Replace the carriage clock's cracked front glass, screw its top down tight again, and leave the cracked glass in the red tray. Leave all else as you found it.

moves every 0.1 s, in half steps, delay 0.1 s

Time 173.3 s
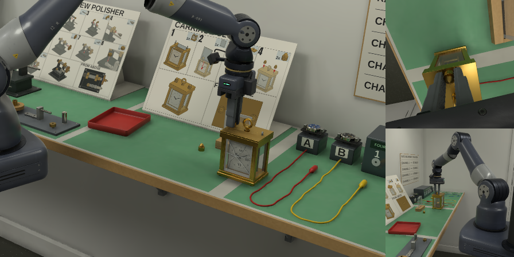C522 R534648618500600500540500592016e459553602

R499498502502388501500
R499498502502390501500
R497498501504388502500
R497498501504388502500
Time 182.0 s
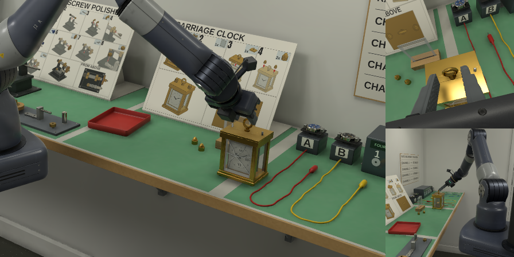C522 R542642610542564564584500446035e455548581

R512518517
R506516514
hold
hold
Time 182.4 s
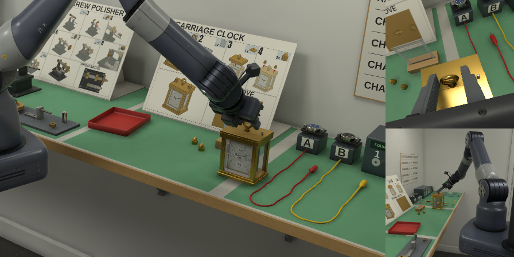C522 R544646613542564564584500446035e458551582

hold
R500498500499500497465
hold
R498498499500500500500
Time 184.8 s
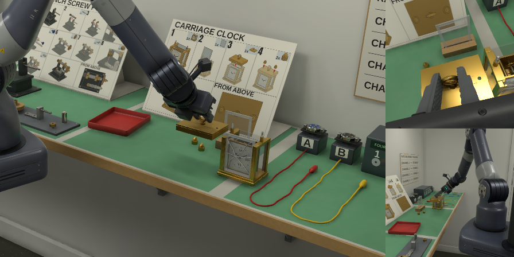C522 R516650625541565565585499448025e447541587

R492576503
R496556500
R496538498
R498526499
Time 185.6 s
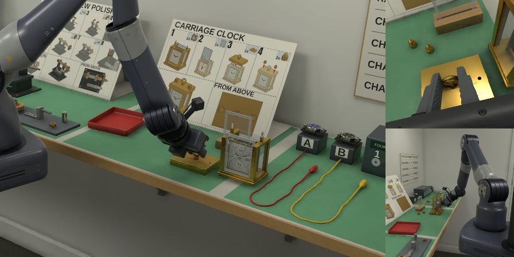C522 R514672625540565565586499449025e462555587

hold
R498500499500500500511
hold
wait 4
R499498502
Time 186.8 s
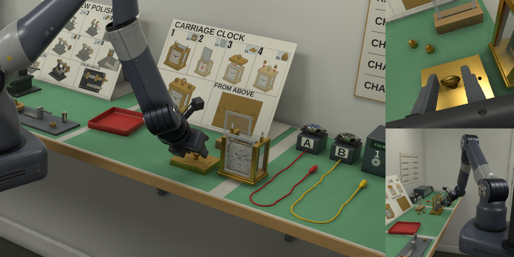C522 R514671625539565565586499449036e461554587

R494432486
R503426486500502500516
R515426483
R528432476500502500517
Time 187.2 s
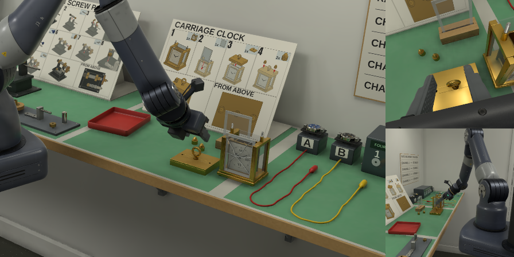C522 R513657622540565565585499448048e451544586

R540442464500502500500
R547454456500504500518
R553466453
R555476452500502500516
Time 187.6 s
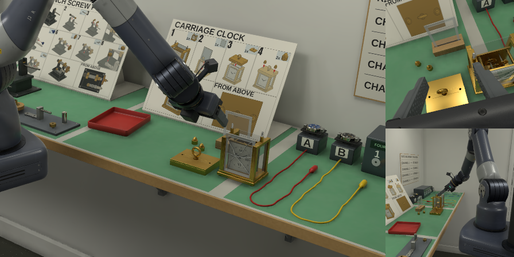C522 R522644615542565564584499446074e446540583

R554486451
R546492458500502500505
R537496467
R524498479
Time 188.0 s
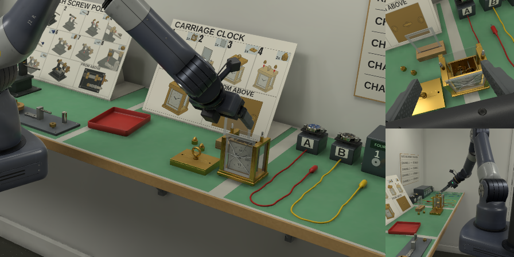C522 R534641604542565564583499445092e450545578

R510498489
hold
hold
hold
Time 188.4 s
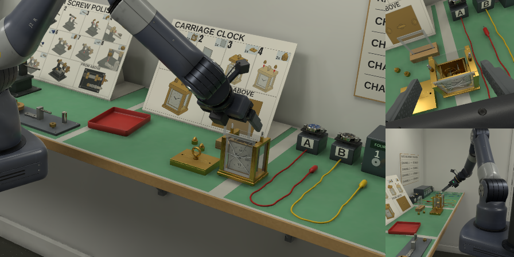C522 R537641602543564563583499445092e451545577

hold
R499500502
hold
R499500502
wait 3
R502516505
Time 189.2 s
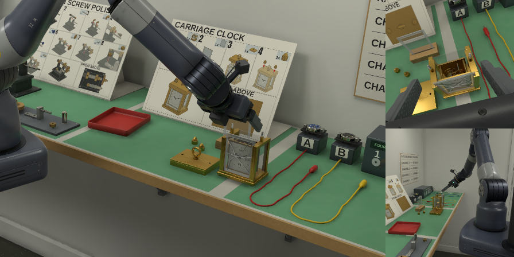C522 R537641602543564563583499445092e451545577

R505534512500498500500
R507538513
R506532510
R503526508
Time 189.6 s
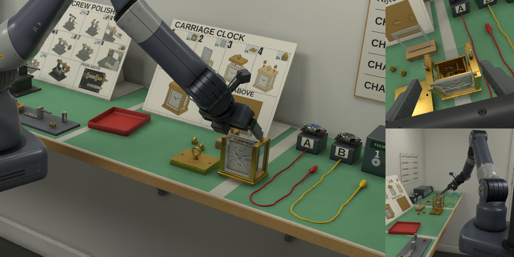C522 R538648604542565564584499446092e456550577

R501522507
R500512504
hold
hold
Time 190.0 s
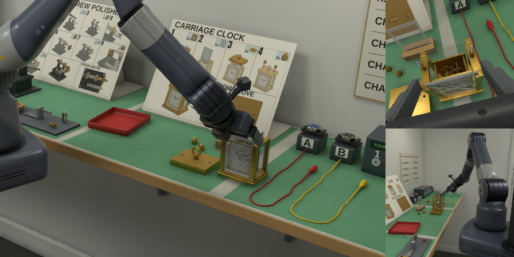C522 R539652605542565564584499446092e458551577

R500498500501500498493
hold
R497500501
hold
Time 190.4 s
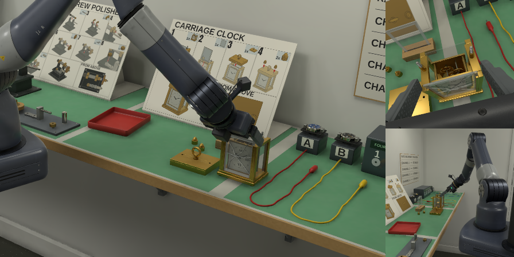C522 R539652606542564564584499446092e458552577

hold
hold
hold
R498498499500500500493
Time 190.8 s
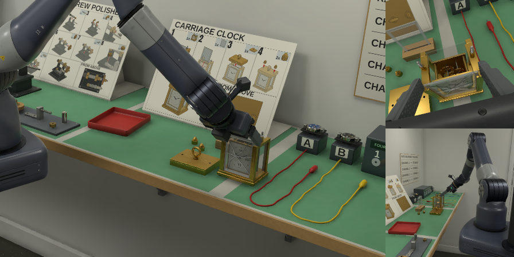C522 R539652606542564564584499446085e458552577

hold
R498498499500500500493
hold
hold
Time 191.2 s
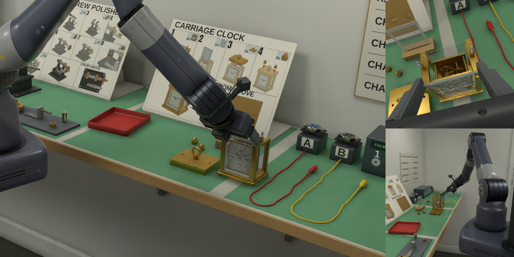C522 R539652605542564564584499446079e458552577

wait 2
R500480500
R500460500
R497448501
R497448501
R498448499
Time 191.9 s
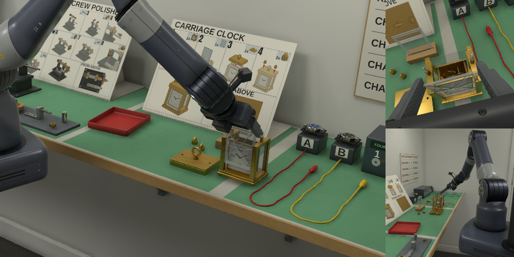C522 R539643606542564564584499446079e453547578

R498450499
R498448499
R498448499
R497448501500498500500
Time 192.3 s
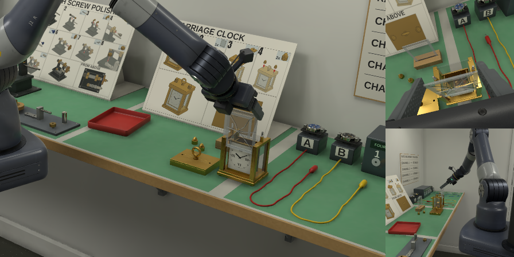C522 R539634606543564564584499446079e449543579

R495448506498496499500
R483448521495488493500
R470450538491476487500
R456466552484458479500
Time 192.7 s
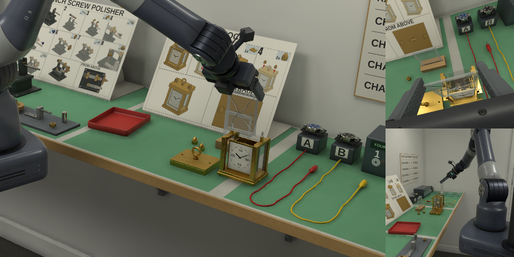C522 R537623608541564565586496449079e443539581

R450482560479442470500
R450492560479432465500
R452498556481430462500
R452500556482428460500
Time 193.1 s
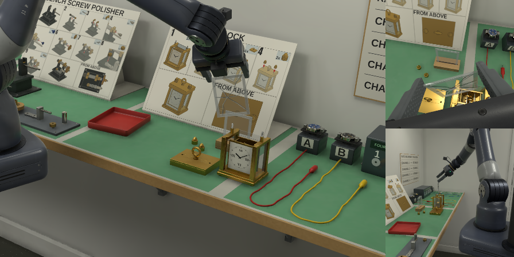C522 R526618621526567570595468495079e439535586

R450502555485426459500
R451502554487426460500
R451504554491428460500
R453504553494428459500
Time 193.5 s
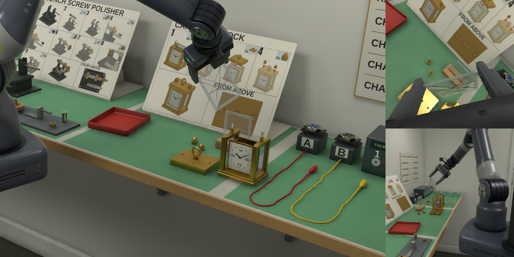C522 R517618632510570571574447542079e438535590

R453506550496428460500
R453508550497428461500
R452510552500426460500
R454510551503426459500
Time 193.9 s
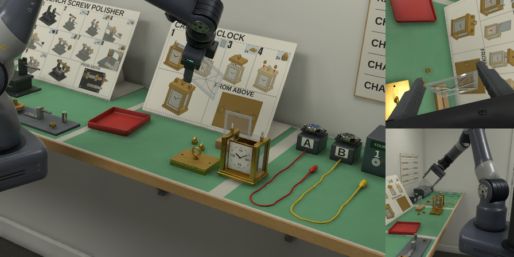C522 R507620643493572569523434572079e438535595

R455512549504426462500
R455514549505426462500
R453516548510424462500
R455518545512426463500
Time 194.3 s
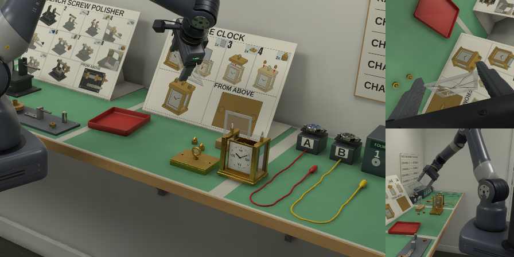C522 R496624656476576561455436562079e440537602

R457522546513426464500
R457526546515424465500
R461528543516424468500
R462532539518426469500
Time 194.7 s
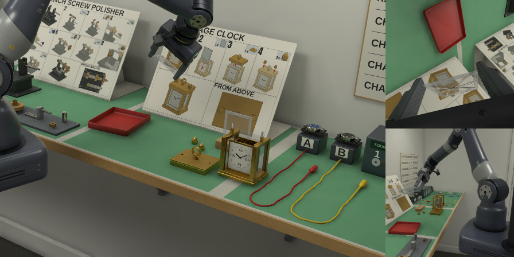C522 R487628665466578552418448524079e441539608

R462534539520426470500
R464540536521424472500
R469544531522424473500
R473550527523424476500
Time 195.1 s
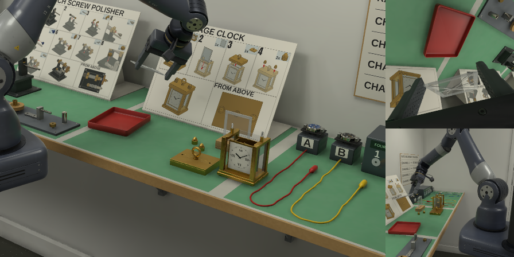C522 R479636674457581541411468468079e443543616

R474552525524426479500
R479554519521438481500
R485556513519448485500
R489554508514460489500
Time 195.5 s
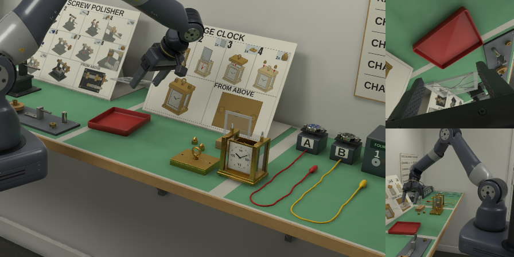C522 R474648680451583529438490422079e446549625

R493550505511474492500
R495542502506486496500
R496534498503494499500
R498518499501498498500
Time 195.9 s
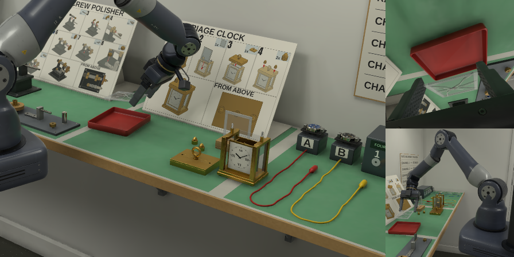C522 R472659681450583524456500410079e450555629

hold
hold
hold
hold
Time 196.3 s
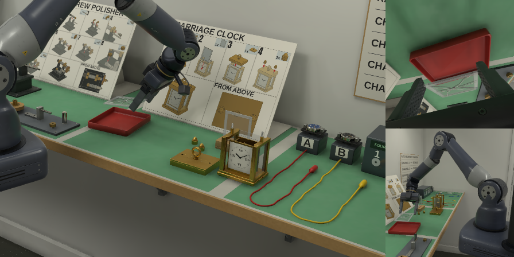C522 R472662681451584524457501410079e450556630

hold
R500498496
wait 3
R492520498500496500500
R486542497500494500500
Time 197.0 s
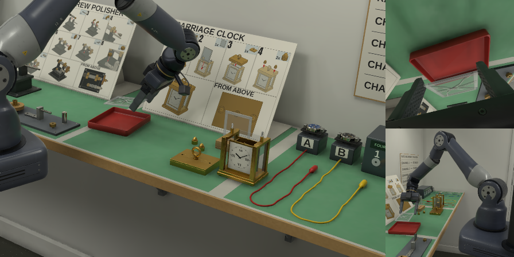C522 R472662681451584524458501409079e451556630

R485546499500494500500
R486536502
R486528502
R488524501
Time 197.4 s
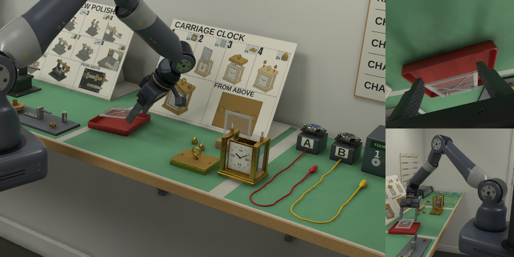C522 R469672681450584522461501408079e453560633

R490522502
R492520503500500500510
R493512501500500500508
hold
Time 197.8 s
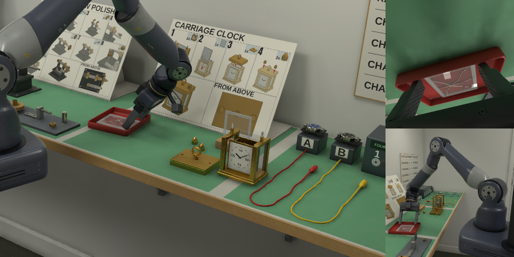C522 R467677682450584522461500408088e453563635

hold
hold
hold
R501480498
R501460498
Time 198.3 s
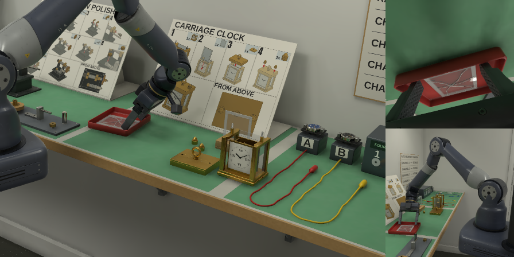C522 R467676682450584522461500408087e453563635

R501450498499504502500
R504448497496512503500
R513448493489530508500
R521450488484550514500
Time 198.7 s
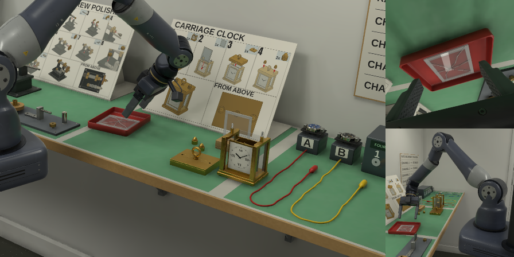C522 R468666682450584523454498411087e450558632

R527456487479566519500
R530466486477574520500
R532470485475576523500
R535474484476578526500
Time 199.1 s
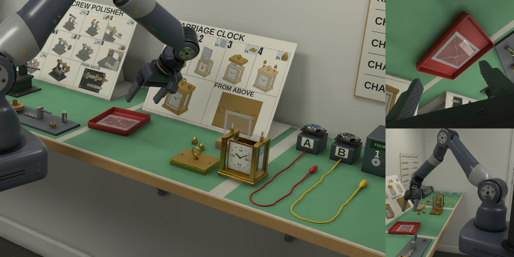C522 R475657679454581535419477446087e450553626

R537478485479576528500
R538480483481576529500
R538482481480576530500
R538484481482576531500
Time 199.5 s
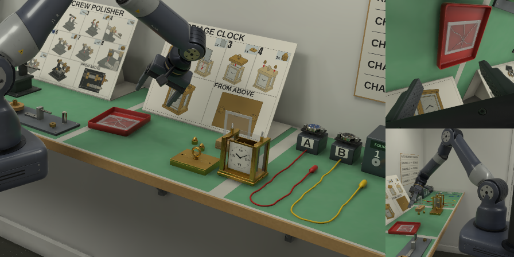C522 R484652676462578549413451510087e451550618

R540486482483576534500
R540486482485576535500
R543488481487574534500
R541488480490574538503
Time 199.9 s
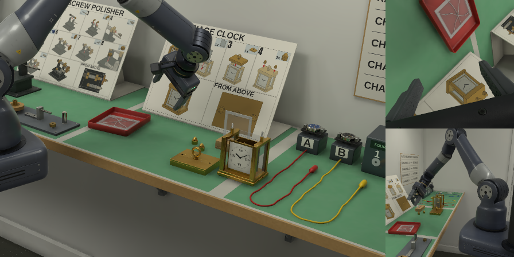C522 R493650672473576560449436558087e451548613

R541490480492574538500
R544490479495576538500
R544490479496574538500
R544492479498572539500
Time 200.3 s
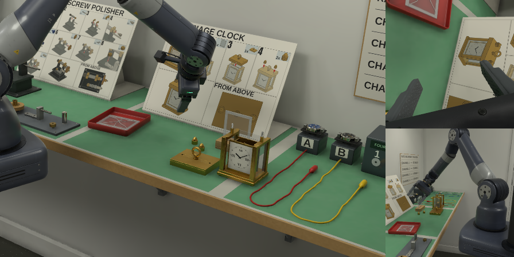C522 R502648668486573567500432573090e452547609

R544494479500574540500
R545494478504574542500
R544492479506572541500
R545494478508574542500
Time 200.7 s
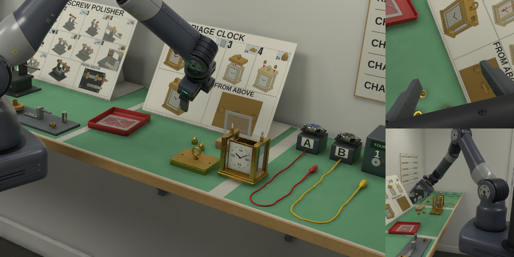C522 R512647663502570572557440556090e452547606

R545494478511574541500
R545494478513572540500
R546494476515570541500
R546496476518570540500
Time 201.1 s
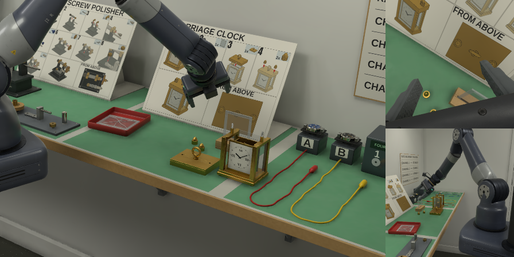C522 R522646659520567571592462509090e452546603

R546496476520568537500
R544496475520560532500
R543496477519548525500
R540498478513534518500
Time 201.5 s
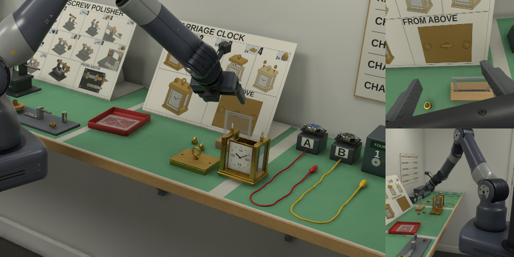C522 R532645653536564568591490460090e453547602

R532500480506520510500
R527498482504512504500
R514498489
hold
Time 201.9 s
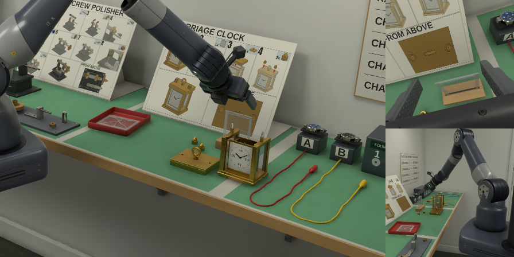C522 R539645649542563566585499447090e455549600

hold
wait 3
R497498501
hold
hold
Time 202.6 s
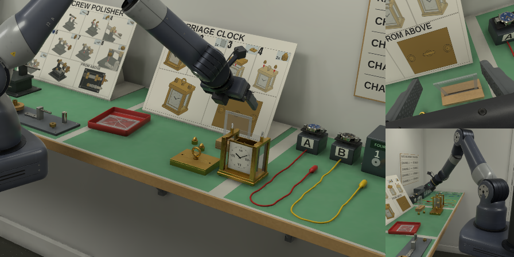C522 R539645649542563566585499447090e456549600

hold
R504520504500502500500
R510540507
R509542509500502500500
R504530506
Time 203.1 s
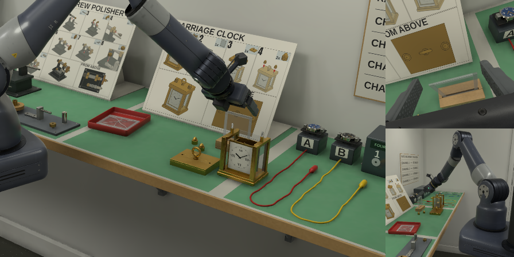C522 R540651651542563565585499447090e458552601

R500514504
hold
R498498499
R498498499500500500493
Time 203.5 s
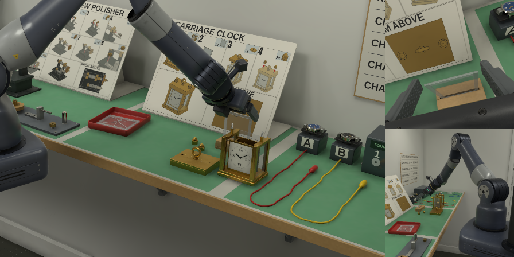C522 R541654652542563565584499446090e460554602

hold
R498498499500500500493
R498498499500500500493
R498498499500500500493
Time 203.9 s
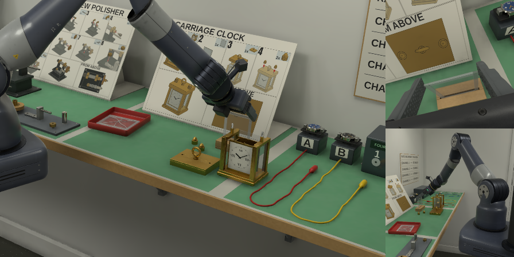C522 R541654651542563565584499446080e460554602

hold
R498498499500500500493
R498498499500500500504
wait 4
R498480499
R498460499
R499444497
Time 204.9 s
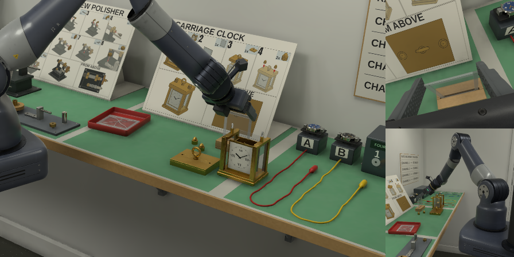C522 R541652652542563565584499446079e460553602

R498434495
R497418483
R497406470501500498500
R496406451
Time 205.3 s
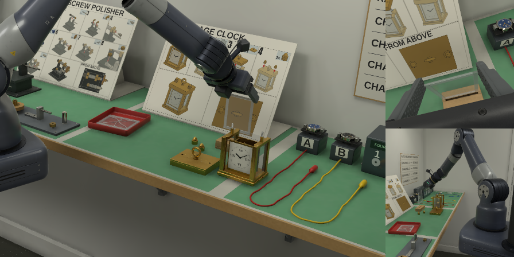C522 R541636649543563565584499446079e450544599

R496418433503500499500
R496434415
R494452405503500499500
R493468398
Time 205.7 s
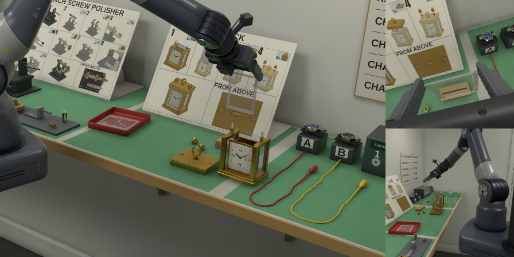C522 R540619634543561566584499446079e443538590

R492482395
R494494401501500498500
R496508411
R496526440
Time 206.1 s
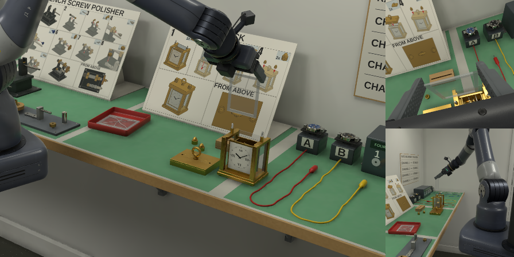C522 R539616614544561566584499446079e442537583

R497534470
R498524490
R498508499
hold
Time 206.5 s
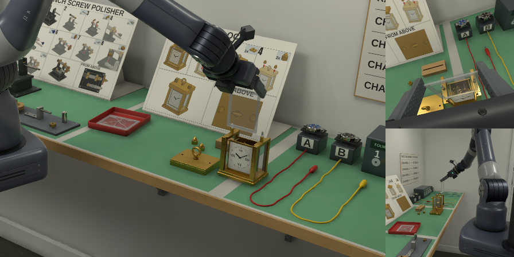C522 R539622605544560567584499446079e444540579

hold
R501510498503500504500
R503520499504500506500
R504526497504500506500
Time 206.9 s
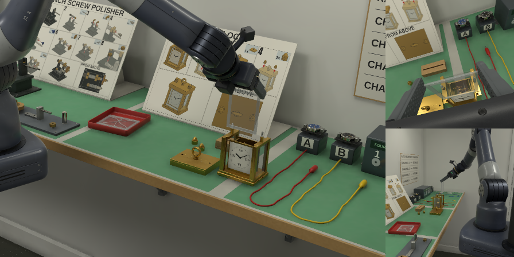C522 R539623605543561567584500446079e445540579

R501522498504500504500
R501516498503500504500
R500508500
R497506501
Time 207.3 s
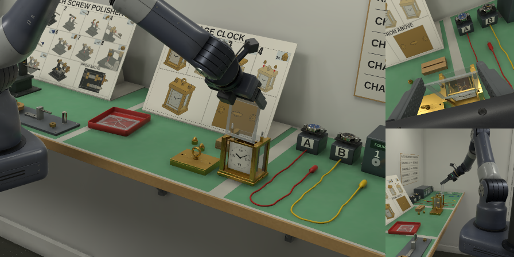C522 R540628605541560569584505446079e449543578

R498504499
R501502498
R504500497
hold
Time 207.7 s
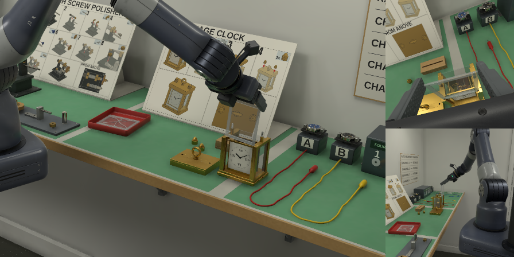C522 R540629605541561568584505446079e450544578

R498500499499500497500
R497500501496500494500
R496502503496500494500
R496502503496500494500
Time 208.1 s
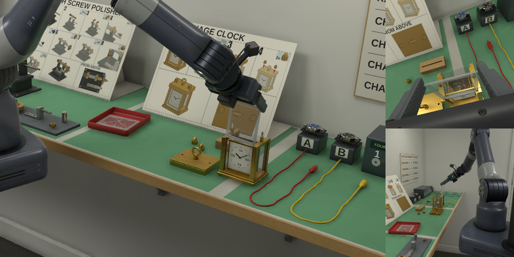C522 R540629605541561568584503446079e449543578

R495504502496500494500
R496506500
R497506501
hold
